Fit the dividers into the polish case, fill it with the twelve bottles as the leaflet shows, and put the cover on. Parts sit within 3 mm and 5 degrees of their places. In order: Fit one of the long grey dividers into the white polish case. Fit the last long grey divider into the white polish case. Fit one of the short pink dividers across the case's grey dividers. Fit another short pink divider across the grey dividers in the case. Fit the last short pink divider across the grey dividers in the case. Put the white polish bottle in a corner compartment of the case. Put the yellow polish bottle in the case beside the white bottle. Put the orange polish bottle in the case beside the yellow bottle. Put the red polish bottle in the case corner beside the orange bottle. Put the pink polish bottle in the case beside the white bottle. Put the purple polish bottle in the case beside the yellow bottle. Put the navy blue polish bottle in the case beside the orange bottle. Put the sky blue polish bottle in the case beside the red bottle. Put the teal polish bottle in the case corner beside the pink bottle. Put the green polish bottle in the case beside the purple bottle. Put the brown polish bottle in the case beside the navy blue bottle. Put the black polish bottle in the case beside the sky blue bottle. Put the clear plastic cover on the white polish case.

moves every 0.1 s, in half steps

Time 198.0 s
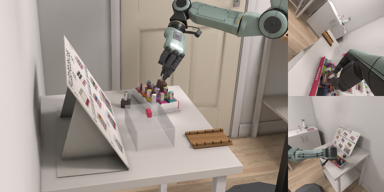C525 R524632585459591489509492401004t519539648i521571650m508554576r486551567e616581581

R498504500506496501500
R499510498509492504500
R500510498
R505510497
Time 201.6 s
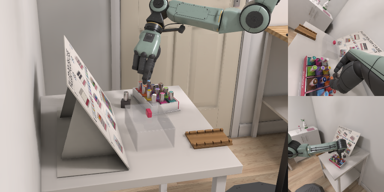C525 R506633579489599497469493405014t519533648i520579650m508552589r487549580e599577585

R452498478501534494500
R452500478502534492500
R452500478501534494500
R452500478499534494500
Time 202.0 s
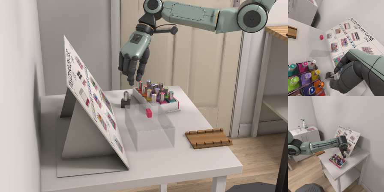C525 R496633574494600500445497417014t519533648i520579650m508552589r487549580e596576583

R451502480499534494500
R459508484499530494500
R472520487499524494500
R483520492499516498500
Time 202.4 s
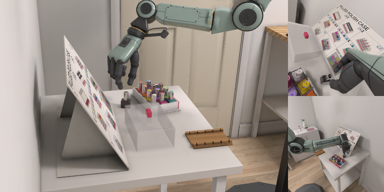C525 R488636570500600500428500430014t519533648i520579650m508552589r486549580e591575581

R494510499
hold
hold
R500500500
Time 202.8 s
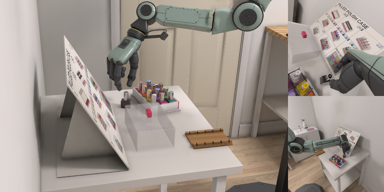C525 R487636570500600500427500431014t519533648i520579650m508552589r487549580e591575581

hold
hold
hold
R503516495t500501501i500497500
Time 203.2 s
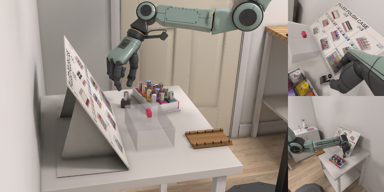C525 R487637570500600500427499431014t519533648i520579650m508552589r486549580e591575581

R507534489t500504500i500494500
R506532491t501505500i501494500
R501520496t500506500i501493500
Ri501494500
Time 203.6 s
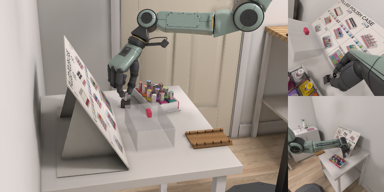C525 R488643569500600500427500431005t519538649i521572651m508552589r487549580e591575581

R500502500t500499500i501494500
Rt501504499i501496499
Rt501508497i501493497m500500497r500500497
Rt501511497i501492497m500500496r500500496
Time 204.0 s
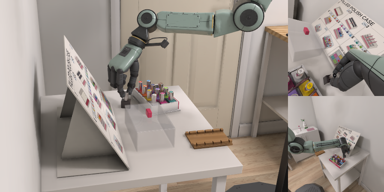C525 R488643569500600500427500431004t520538649i522570650m508553588r487549578e591575581

R500496500i501492497m500500496
R500474500t501510498i501491497m500500496r500500497
R500452500500502500500m500500496r500500497
R503440503499512498500m500500496r500500497
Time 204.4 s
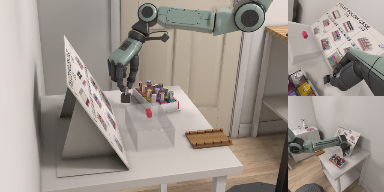C525 R488636569500600500426499433004t519539649i521570650m508553582r487549574e592575581

R508438508497522497500m500500496r500501497
R518450519493530496500
R528464529491534496500m500500497r500501497
R535474535492536498500m500500497r500501497
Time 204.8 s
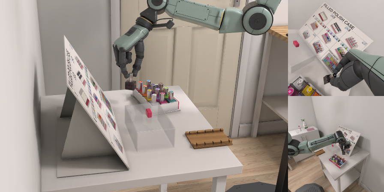C525 R493625574501600494412498452004t519539649i521570650m508553578r486550570e599578580

R536482537492536498500
R538488538490534498500m500501498r500501498
R540492538490536498500
R540496538492536498500
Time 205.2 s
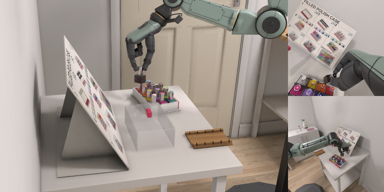C525 R502623582500599486402497478004t519539649i521570650m508554576r486551568e611580579

R540498538494536501500
R542498541492536500500
R542500541491536502500
R542500539493536503500
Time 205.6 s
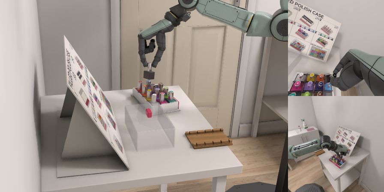C525 R511622591494598480400495507004t519539649i521570650m508554576r486551568e623582577

R543504537493534503500
R537514534493534503500
R530526528493530503500
R517538516498518501500
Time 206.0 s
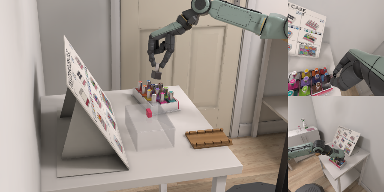C525 R518626597486596477405494530004t519539649i521570650m508554576r486551568e634582572

R505544505
R500528500
R500508498500500500500
R500500498
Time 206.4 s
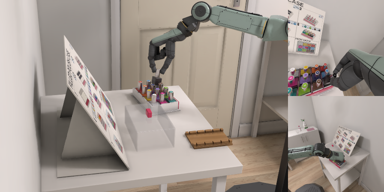C525 R518631597486596478405494531004t519539649i521570650m508554576r486551568e635581572

hold
hold
R500504502498500500500
R499510504
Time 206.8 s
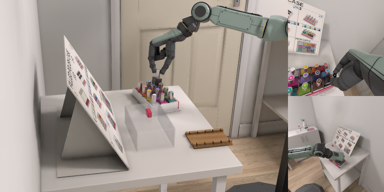C525 R518632598487596477405494531004t519539649i521570650m508554576r486551568e635581572

R499512504498498500500
R501510502
R501506502503500497500
R500504502510502494500
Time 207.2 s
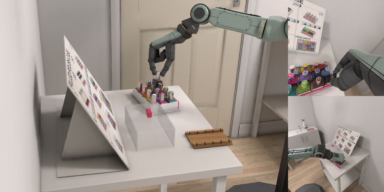C525 R518634598488597478405496531004t519539649i521570650m508554576r486551568e634581572

R494502492516500492500
R490504483522500487500
R490510481524500485500
R492514484524500487500
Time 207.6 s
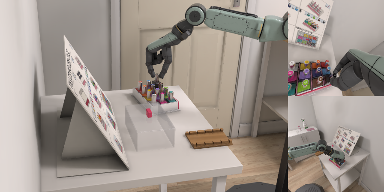C525 R517636596498600494405500531004t519539649i521570650m508554576r486551568e632582574

R494518490514500493500
R497520495
R500518498
R500514500
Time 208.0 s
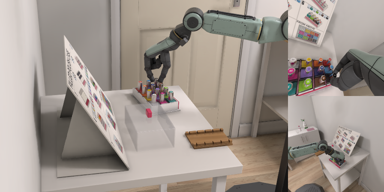C525 R516640595500600498405500531004t519539649i521570650m508554576r486551568e631582575

hold
R500502500
hold
hold
Rt501505499i501495499
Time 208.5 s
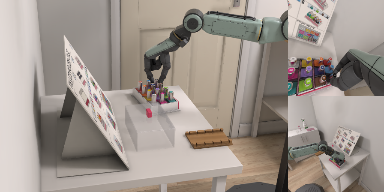C525 R516641595500600498405500531005t519539649i521571651m508554576r486551568e631582575

Rt500499500i500499500
Ri500501500
hold
Rt500499500i500501500
Ri500501500
Rt500495500i499505500m500500501r500500501
Rt500495500i499507499m500501504r500498506
Rt500497500m500498508r500497508
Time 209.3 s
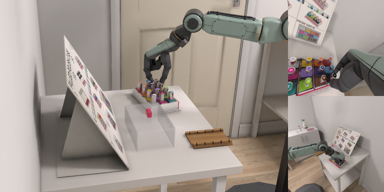C525 R516641595500600498405500531013t519533649i521576650m508554577r487550570e631582574

Rm500499505r500498508
Rm500499507r500500506
Rm500500506
R500488498500498500500m500500506r500500502
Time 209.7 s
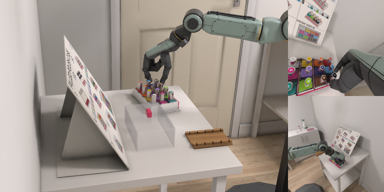C525 R516641595500600498405500531014t519533649i520580650m508552587r487549579e631582574

R500468498
R498452483500494498500t501501500
R494444455500486498500
R492450430500482500500t500501500
